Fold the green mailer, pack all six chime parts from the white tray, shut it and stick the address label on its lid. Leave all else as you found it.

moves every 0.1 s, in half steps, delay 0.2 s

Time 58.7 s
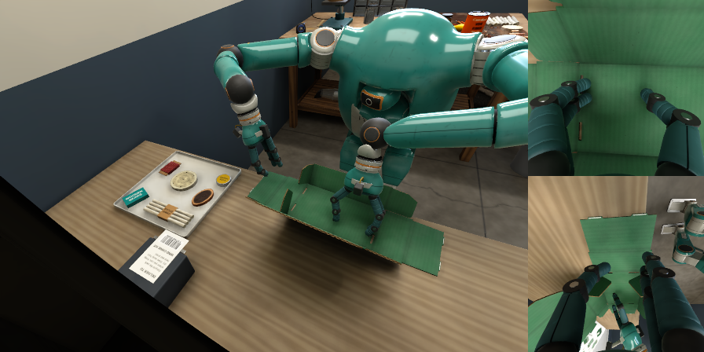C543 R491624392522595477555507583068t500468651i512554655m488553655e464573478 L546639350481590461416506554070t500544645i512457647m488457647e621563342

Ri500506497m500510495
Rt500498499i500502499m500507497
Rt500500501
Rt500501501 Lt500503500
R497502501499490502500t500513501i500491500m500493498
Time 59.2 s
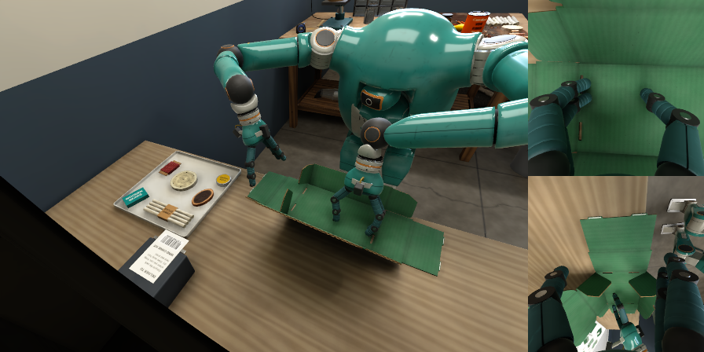C543 R491624392522595477555507583126t500423643i512575647m488572649e464573478 L546639350481590461416506554070t500544646i512457647m488457647e621563342

R493504503497472505500t500515501i500487500m500487499
R489508502494460508500t500513500
R490508500494456508500t500509500i500493498m500494498
R489508502496456509500t500506501i500492499m500491499
R491508503496456509500t500506500i500491499m500490499
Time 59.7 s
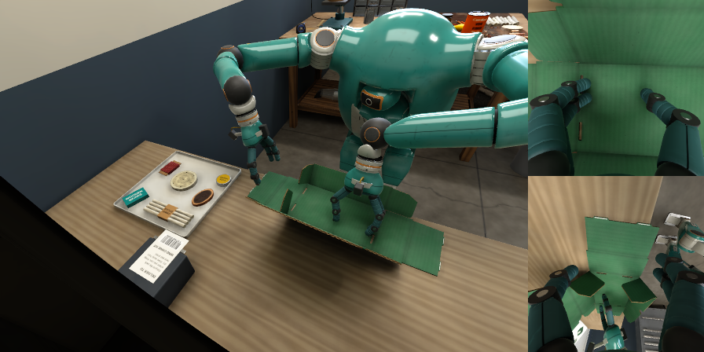C543 R490625393523595479535512593107t500438645i512562648m488562647e464573478 L546639350481590461416506554070t500544646i512457647m488457647e621563342

R492508502493454510500t500505500i500489499m500489499
R489508502493454510500t500506500i500489500m500489500
R489508502494454508500t500507500i500488496m500487495
R491510503493450510500t500507500i500487491m500487491
R491514503495452511500t500508500i500487486m500487485 Lm500499501
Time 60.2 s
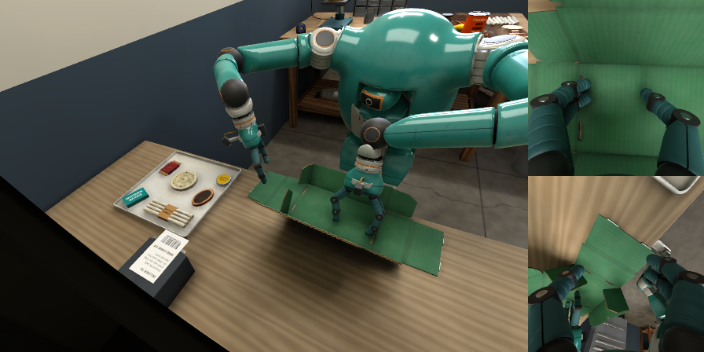C543 R487626394522596484491518598085t500446646i512548646m488548646e464575477 L546639350481590461416506554070t500544646i512457647m488457647e621563342

R493516503496458509500t500508496i500495493m500496493
R494518501495462507500t500509493i500496493m500497493
R494524501494460508500t500508490i500498496m500498497
R496530499494458508500t500506492
R496530499494456508500t500504494i500499498
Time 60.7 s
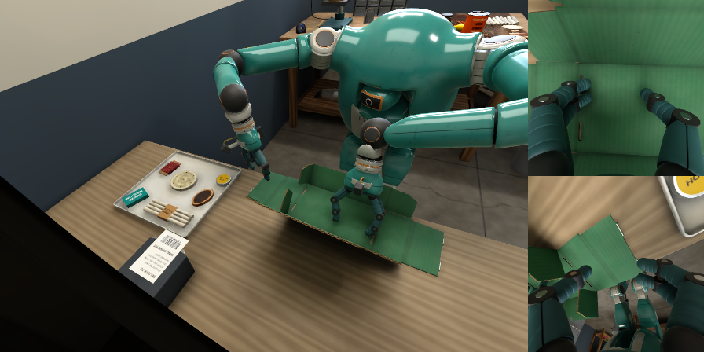C543 R485630395519597488450520585057t500459641i512534634m488534633e464577476 L546639350481590461416506554070t500544645i512457647m488457647e621563342

R496528499494458508500t500503495e501506496
R496526499494462508500t500503495e501504496
R496526499495470507500t500503501i500497499m500497499e500504500
R497524501498480503500t500499501i500500499m500500499
R498522499499490502500t500501500i500499500m500499500
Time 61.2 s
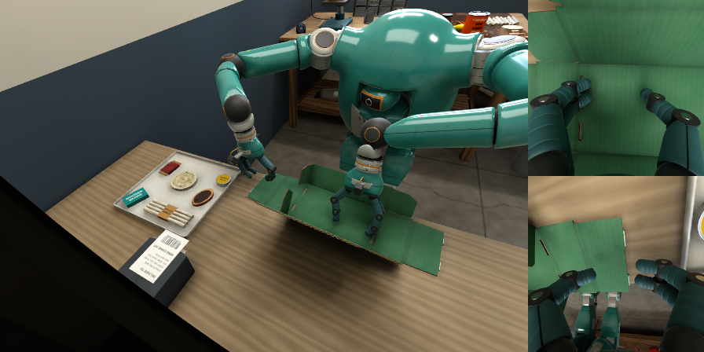C543 R484638396516598490421518558049t500466631i512532631m488532631e465579475 L546639350481590461416506554070t500544645i512457647m488457646e621563342

R498522499t500501497i500501501m500502500
R501520498t500501497m500501500
R499518497i500501500
R499518497
R499520497
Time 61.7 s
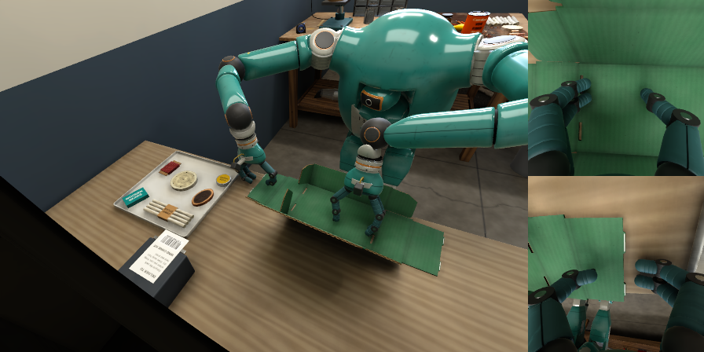C543 R484643396515598490417518552047t500467630i512532631m488532631e465581475 L546639350481590461416506554070t500544645i512457647m488457646e621563342

R501518498 Lt500503500
R501516498i500501502
Rm500502502
Ri500502503m500502503 Lm500499501
hold
R508512496
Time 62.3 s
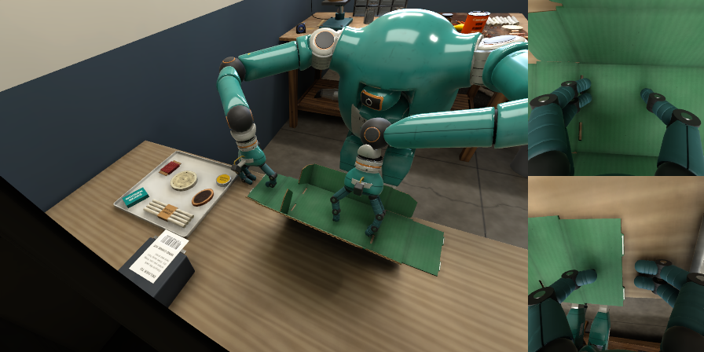C543 R484645396514599490417517553046t500467629i512531629m488531629e465582475 L546639350481590461416506554070t500544645i512457647m488457646e621563342

R515508493i500503503m500503503
R521506490i500502503m500502503
R521508490
R516508491
R516510491
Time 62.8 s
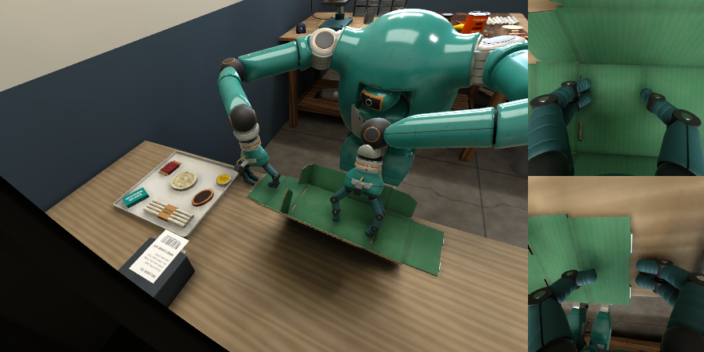C543 R487644395514599491416517552049t500467629i512533631m488533631e465582473 L546639350481590461416506554070t500544645i512457647m488457646e621563342

R513504492
R508494496501500498500i500500501 Lt500503501
R508484496i500498501m500498501
R506474495i500497500m500497500
R509470494500500500500i500496499m500496499
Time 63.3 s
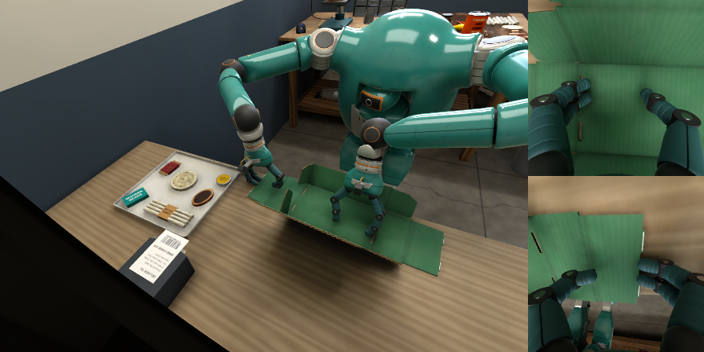C543 R489643393514599491416517552051t500467629i512535633m488535633e465583471 L546639350481590461416506554070t500544645i512457647m488457646e621563342

R514472490502500504500i500495498m500495498
R516474487504500505500i500494498m500494498
R519478486505500506500i500493497m500493497
R520482485504500508500m500492497
R522484486504500508500i500492497
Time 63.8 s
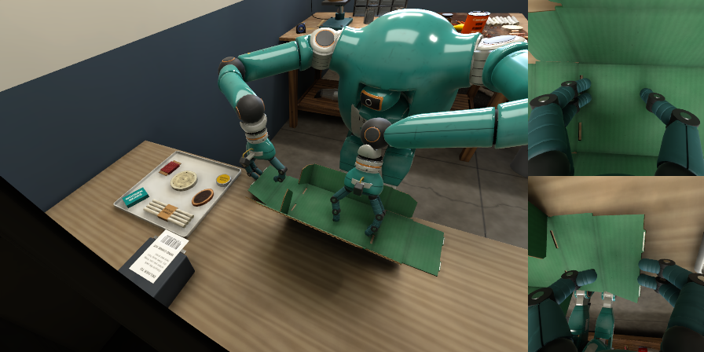C543 R491635392510599493416512553052t500467629i512536632m488536632e466580468 L546639350481590461416505554069t500543646i512457647m488456646e622563342

R522488486504498505500m500492498
R522492486503498502500i500493498 Lm500500502
R506502495497500493500
R478520511490500479500 Lt500504500
R460532523481500467500i500496500
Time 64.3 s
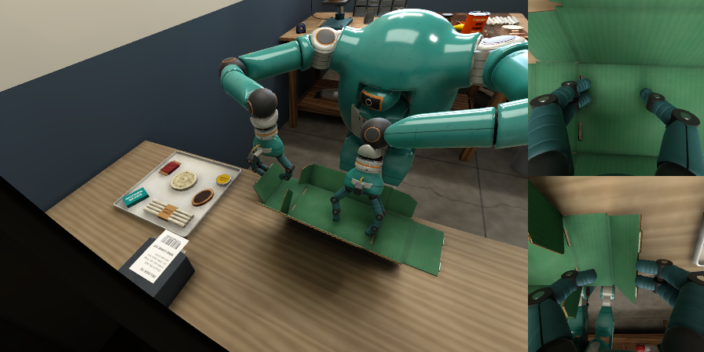C543 R495631390505600496415506553047t500467629i512531629m488531629e467578461 L546639350481590461416505554070t500544646i512457647m488457646e622563342

R458532525475500458500
R464528521472500456500i500499501 Lm500500501
R468526514470502455500i500503501m500503501
R477520508478502465500i500504501m500504501 Lt500503500
R488510504490500483500i500504501m500505501
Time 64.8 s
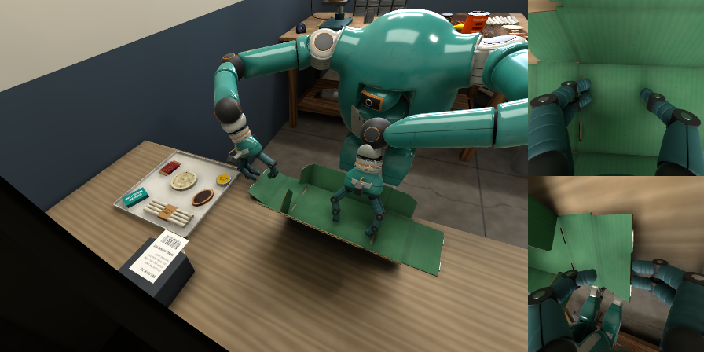C543 R486638396541588474426548546044t500467629i512528630m488527629e465582485 L547639350481590461416506554070t500544645i512457647m488457647e621563342

hold
R499502497
hold
R508500491497500493500 Lm500499501
R527496482488500482500
R538484473484500474500
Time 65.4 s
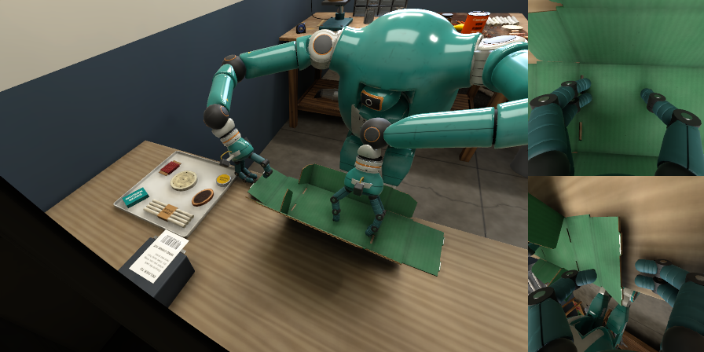C543 R485640396547583470430556544048t500467629i512532631m488532630e465584487 L546639350481590461416506554070t500544645i512457647m488457647e621563342

R542468471482500470500 Lt500502501
R544458472484500477500e501508498
R549458471491500489500
R555462470488500504500
R563470476476502520500m500499500
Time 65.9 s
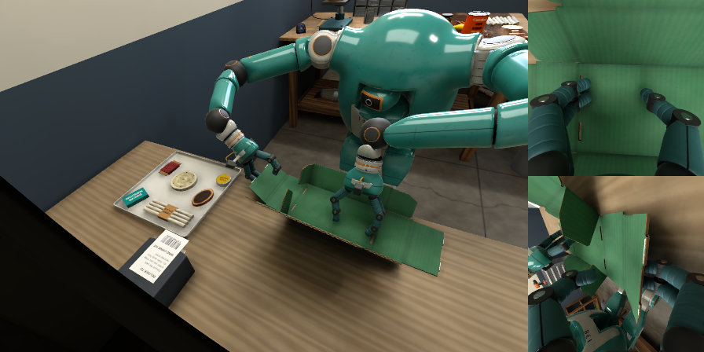C543 R495633390563567460443575535048t500467629i512532631m488532630e466589487 L546639350481590461416506554069t500544645i512457647m488457646e621563342

R568478479471502528500 Lm500500501
R569486477472502527500i500498500 Lt500503500
R568496472478502521500
R566504465486502517500
R561508462495502514500i500498500 Lm500500501
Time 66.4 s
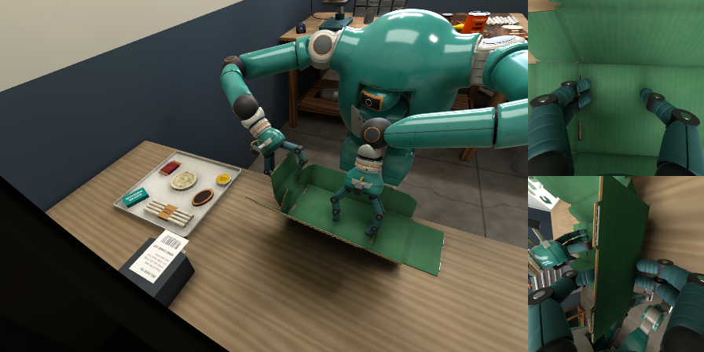C543 R512625383551567445431569520048t500467629i512533631m488532630e465585487 L546639350481590461416506554069t500543646i512457647m488456646e621563342

R555506463501504513500 Lt500503501
R552508463507506515500 Lm500501501
R552510463511508515500i500501500m500496501 Lt500504501
R542508468508508513500m500493501
R525506481m500490502 Lm500504501
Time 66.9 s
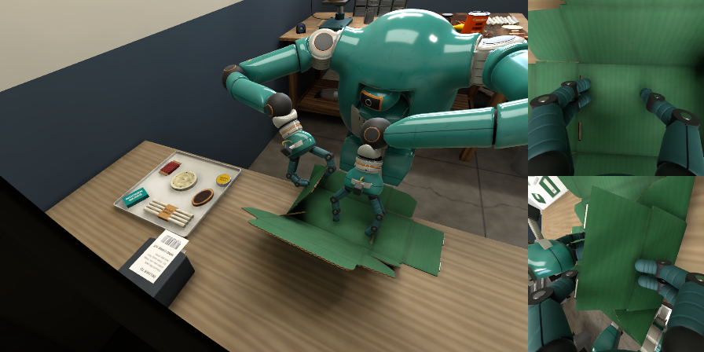C543 R527626374538572442421558521050t500467629i512531631m488537630e466589471 L546639350481590461416506554069t500543645i512457647m488456647e621563342

R498492499499498494500m500487502 Lt500509501m500506501
R469466517498496489500m500485502 Lm500508501
R438454533502498490500m500486500 Lt500511500m500509500
R418462545509502494500m500491499 Lt500511500m500509500
R410476545520504502500e488444555 Lt500511500m500509500
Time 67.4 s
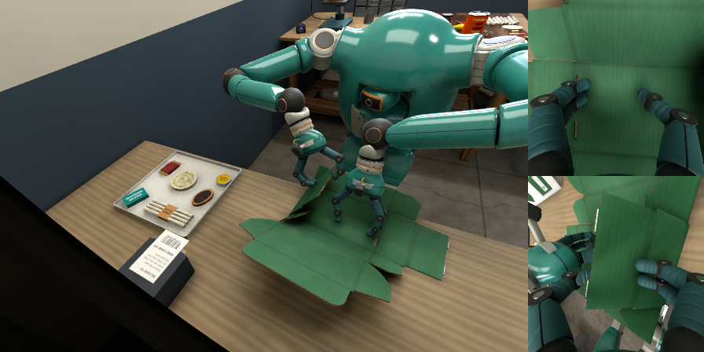C543 R527621374535575444420555524047t500467630i512532631m488531632e466584470 L547639349481590461416506554068t500540646i512457647m488453647e622563341

R413480542530508513500m500504499 Lt500511500m500510500
R436462529533510526500m500506500
R469430513533512537500m500507500 Lt500510500m500511500
R490430500524510536500
R495462497512506521500 Lt500508501m500512500
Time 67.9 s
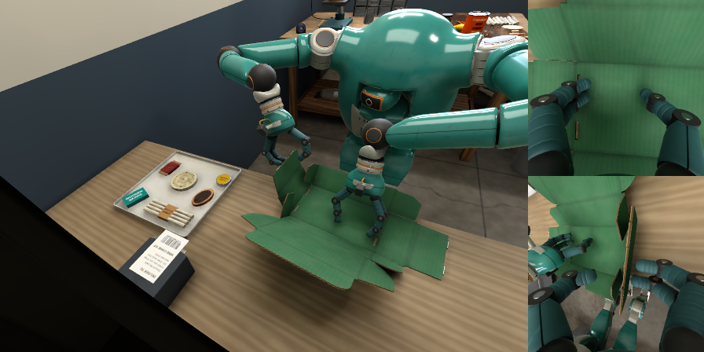C543 R507611385521589460417538541047t500467629i512532631m488529631e465570472 L547639349481590460416506554071t500544645i512457647m488454647e622563342

R497492498 Lt500507501
Lm500512500
Lt500506501
Lm500512500
Lm500513500
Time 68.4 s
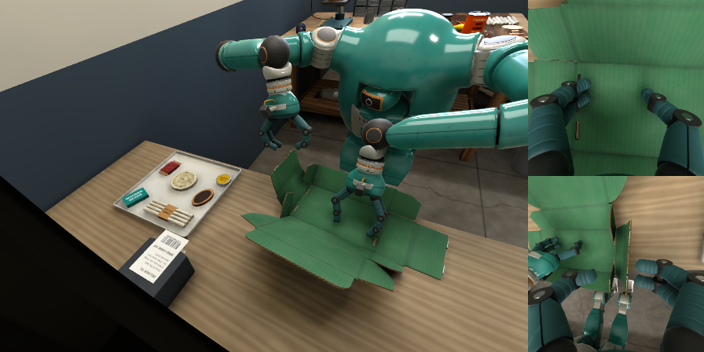C543 R507603385508594467415523547048t500467629i512532631m488532631e466567467 L547639349481590461416506554071t500545645i512457647m488455646e622563341

R497502498 Lt500506501
hold
Lt500505501m500513500
Lm500513500
Lt500498500i500505500m500509500
R501502496 L500516507t500488499i500512499m500513499
R518500488501502506500 L507482515504496498500t500480497i500516498m500518498
R536496479502504511500 L520444521509488501500t500484498i500509499m500513499e513460502
R548496477504506512500 L530418509518462510500t500506501i500493501m500495501
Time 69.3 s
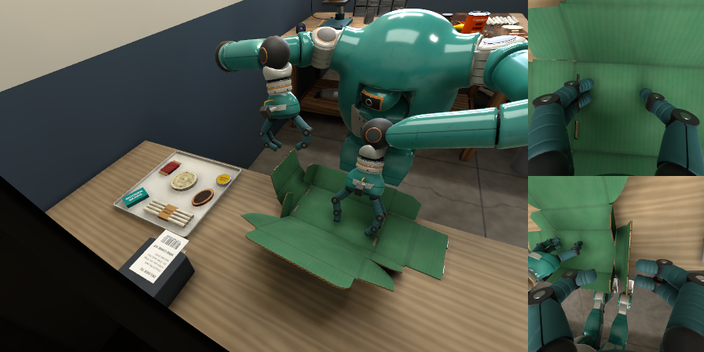C543 R508603384506594467415522547048t500467629i512532631m488532631e466567464 L547638351482591462416506553053t500535645i512467646m488465646e622562342

R548498477504506512500 L540420501530434516500t500515501i500487501m500487501
R536502479502504511500 L535442495530436516500t500515501i500488501m500488501
R517504490 L517474497517468507500
L504494501504492501500
L499500502
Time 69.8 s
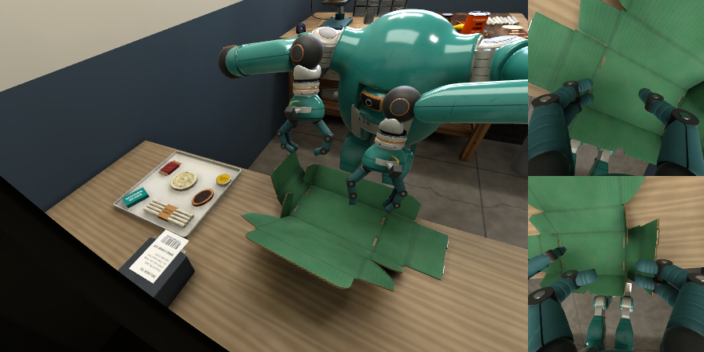C543 R518603378496595469415513551048t500467629i512532631m488532631e471566450 L555621352485595473402488515067t500543645i512459647m488459647e633554340

hold
hold
R513504492501500503500 L515480496513474506500
R529508483502502508500 L530462492527446514500
R539514476502504511500 L548460487538432519500
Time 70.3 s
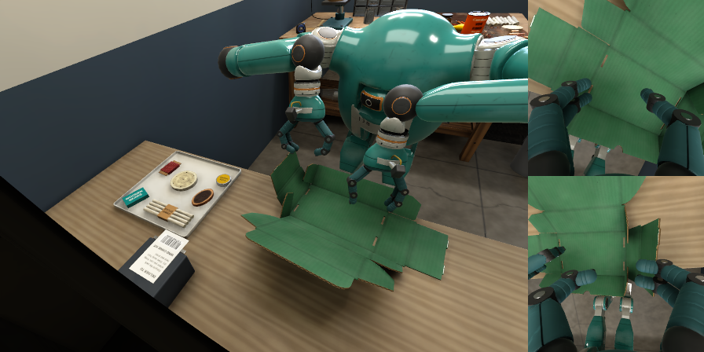C543 R518603378496595469415513551048t500467629i512532631m488532631e471566450 L556621352485596475401488511070t500544645i512458647m488457647e633554340

R539520471502504511500 L562470484546424525500
R538522470500502510500 L570482483553424529500e636506514
R537524472500502510500 L576496482556426532500e645506530
R530528474500502510500 L576504485554426528500
R522532479502502508500 L575510491554426520500
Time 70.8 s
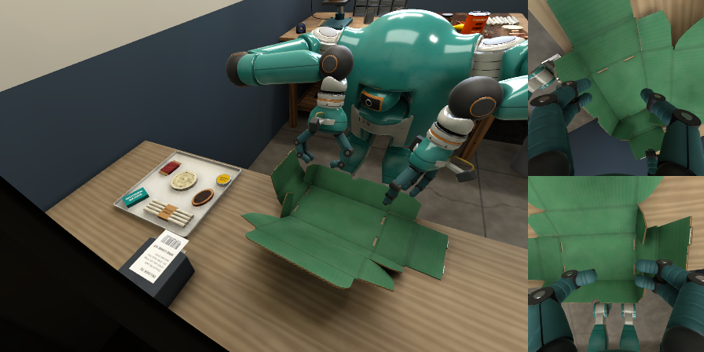C543 R528608371486595471416504553048t500467629i512532631m488532631e478567436 L571613349471596502423478440070t500544645i512458647m488457647e659554341

R512540486501502506500 L568520501553424505500
R504548491501502506500 L565528508554422489500
R500552493502500504500 L561532513554420482500
R499552494 L561534513554420479500
R499552494501500503500 L561534513554422479500
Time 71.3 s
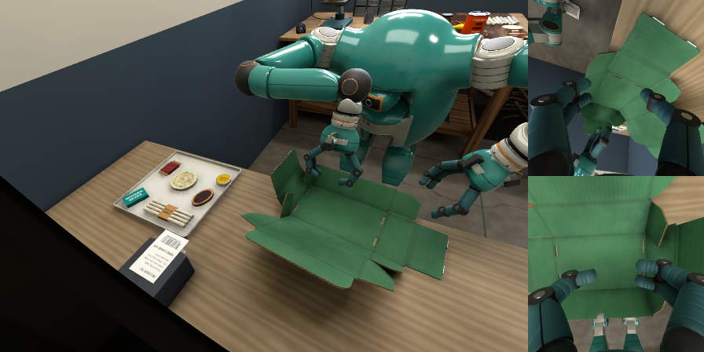C543 R532619367479594473417497555048t500467629i512532631m488532631e485571428 L590617349455587520488516402070t500544645i512458647m488457647e687554353

R497550493 L561534513555422480500
R498546492502500501500 L563534514555422480500
R499542494502500501500 L559530514551428479500
R499534497501500503500 L535518510531456487500
R498530499 L510506502511486495500
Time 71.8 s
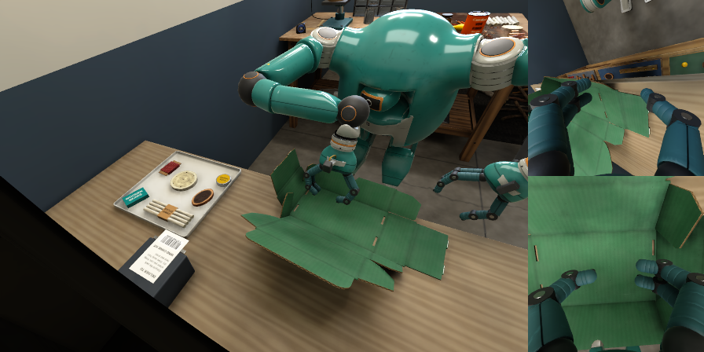C543 R531632365477594474417495555048t500467629i512532631m488532631e486578427 L608627353453583530560555442070t500544645i512458647m488457647e699553362

R499528497
R501526498
R500524500
R500524500
R500522500
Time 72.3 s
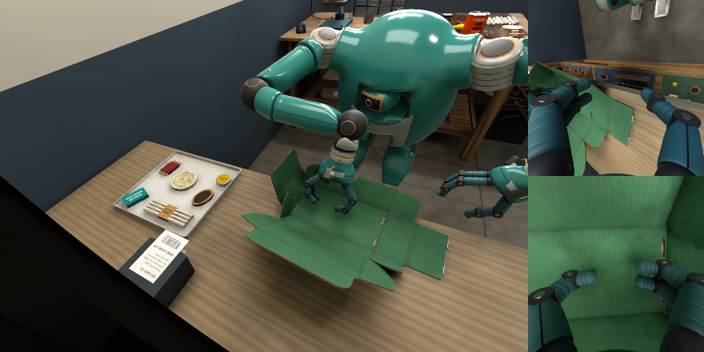C543 R531640364476594474417494555048t500467629i512532631m488532631e487583427 L610628353452582532568558455070t500544645i512458647m488457647e701552365

R500520500
R500518500502500501500
R500520500
R499520502
Rm500499502
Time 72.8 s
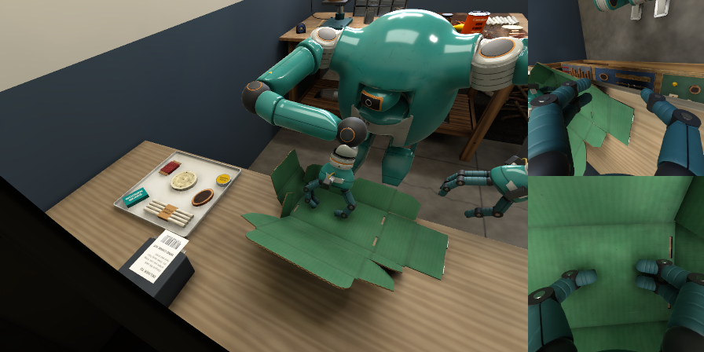C543 R531644364476594474417493555048t500467629i512532631m488533629e488585427 L610628354452582532568557455070t500544645i512458647m488457647e701552365

Rt500499502m500499503
hold
Rm500498504
Rt500499503
Rm500498504
Rm500498504 L498502496
R499520502m500498504
hold
Rm500498504
Rt500498502
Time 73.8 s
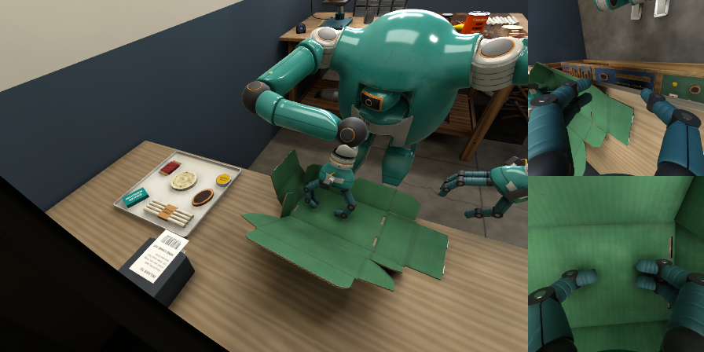C543 R531644364476594475417493555048t500467629i512532631m488533630e488585426 L610628353452582532568557455070t500544645i512458647m488457647e701552364

Lt500495502i500501501m500501501
Lt500476505i500508505m500508505
Lt500453503i500521508m500521508
Lt500436492i500528508m500528508
Lt500436480i500528504m500528504
hold
Lt500476486i500515498
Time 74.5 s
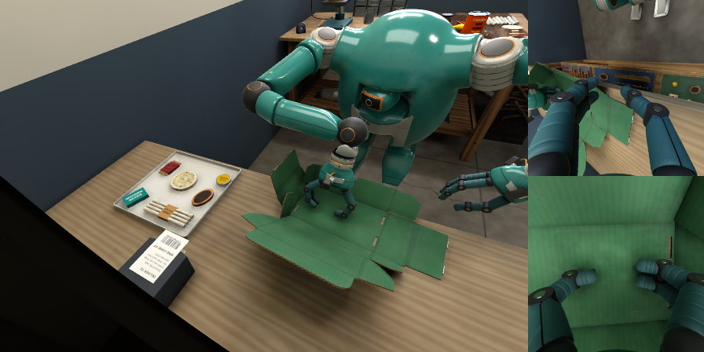C543 R531644364476594475417493555048t500467629i512532631m488532630e488585426 L610628353452582532568557455017t500505650i512471655m488471655e701552364

Rm500499504 Li500512498
Lt500482487
L483516507t500484487i500512499m500513499
Rt500498502 L455544522t500486489m500513499
L437556524t500484487m500512499
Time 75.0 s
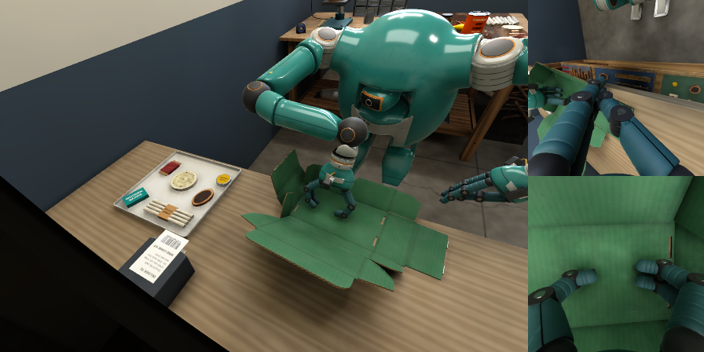C543 R531644364476594475417493555048t500467629i512532631m488532630e488585426 L610628353452582532568557455000t500478643i512477657m488477657e701552364

L436544514t500482485i500511499m500508499e448528452
Rm500499504 L443518495i500512499m500509499
L450490467t500481484m500509499
Rt500499502 L450474460i500511499m500509499
L442468472t500482484i500509499
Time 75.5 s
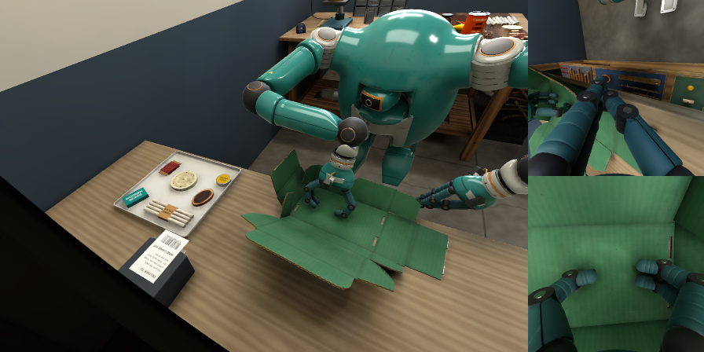C543 R531644364476594475417493555048t500467629i512532631m488532630e488585426 L596638357452582532568557455000t500481644i512477658m488477658e690559353

L434472486t500481483m500508499
L429482497i500510499
Rt500499502 L432496511t500480482m500507499
L438510523t500482483m500506499
L453524536t500484485
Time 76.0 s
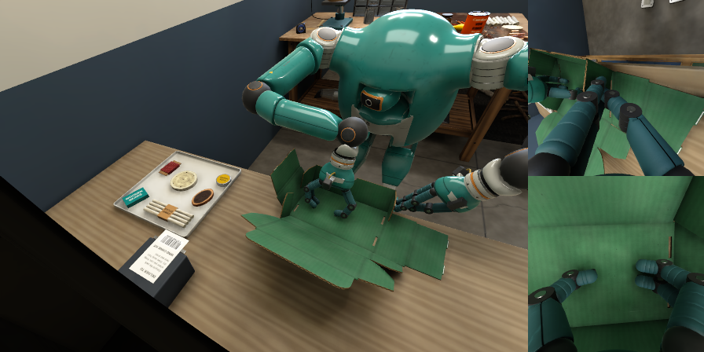C543 R531644364475594475417493555048t500467630i512532631m488532631e488585426 L579631352452582532568557455000t500481644i512478658m488478658e678561346

L474536548t500483484
L495522521t500482483i500508499
L511484464t500480482
L524470419t500481482m500504500
L534484402t500481482i500507499
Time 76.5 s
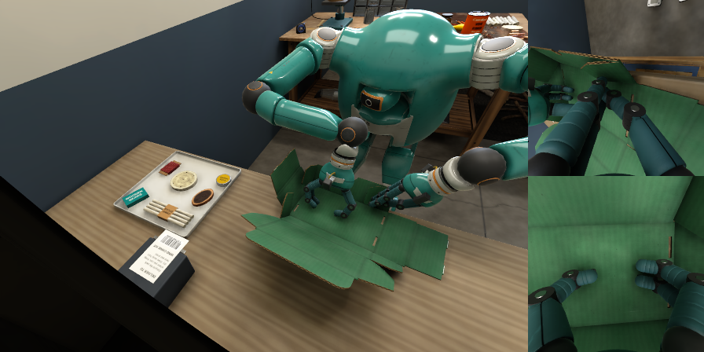C543 R531644364476594475417493555048t500467630i512532631m488532631e488585426 L569636360452582532568557455000t500483643i512479658m488479658e668564342

Rt500500502 L536500399t500482483
L532508398t500482483
L524512395t500482482e483508493
L520514394e475516490
Re498508503 L501514396t500482481e454524485
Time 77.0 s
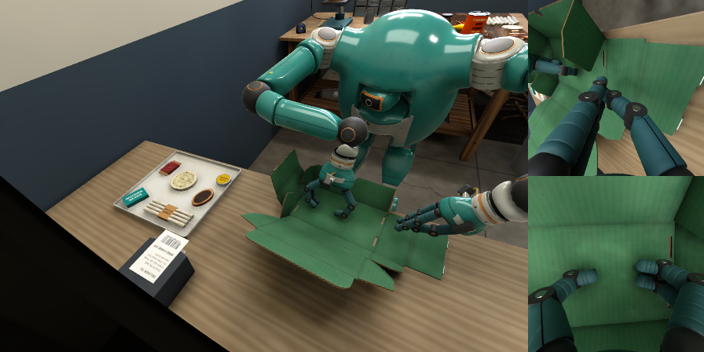C543 R531644364476594475417493555047t500468630i512532631m488533631e488585426 L578632335452582532568558455000t500483642i512479658m488478658e673565343

Rt500499501m500498503 L475514402
L448514417t500482482
L435524443t500484484
L438522477
L451516517
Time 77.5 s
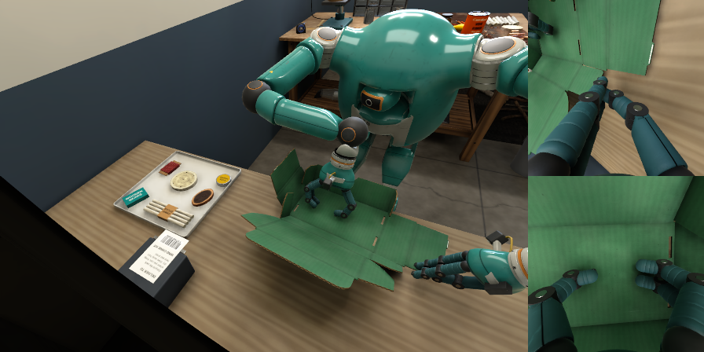C543 R531644364476594475417493555047t500468630i512532631m488533631e488585426 L575636309452581533568558455000t500483641i512480657m488479658e657572339

Rt500499502m500498503 L476502545
L501482554
L509468557
L496466558
Rm500498502 L481472560t500481482
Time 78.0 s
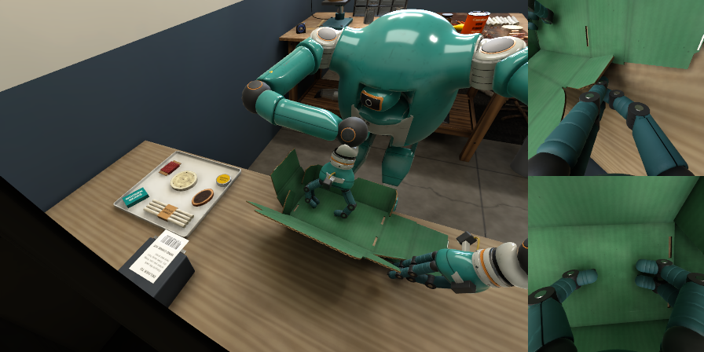C543 R531644364476594475417493555047t500468630i512532631m488532631e488585426 L566637314452582532568558455000t500484641i512481657m488479658e652572338

L469482562t500483484
L462498554t500480482
L453512543t500481483
L445528527
L443540505
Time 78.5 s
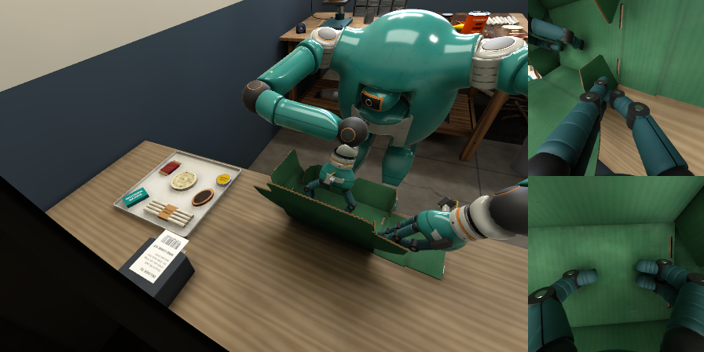C543 R531644364476594475417493555047t500468630i512532631m488533630e488585426 L560631331452582531568557455000t500484641i512482657m488481657e655567339

L477524494
L533484498t500480482
L572466501t500482483
L589478498t500484484
L581494495499504502500t500483484e573482517
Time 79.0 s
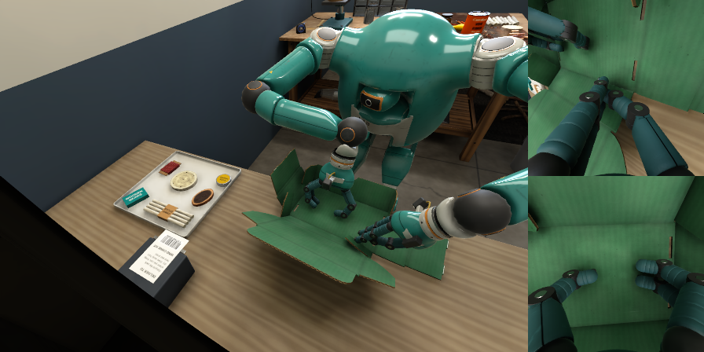C543 R531644364476594475417493555047t500468630i512532631m488533630e488585426 L555634333452582532568557455000t500483641i512481657m488479658e652569338

L559498495495510504500t500484485e553486515
L539498496486524510500e538496512
L528498495475546519500e526502508
L519498496467558523500
Rm500497503 L511498498466556525500
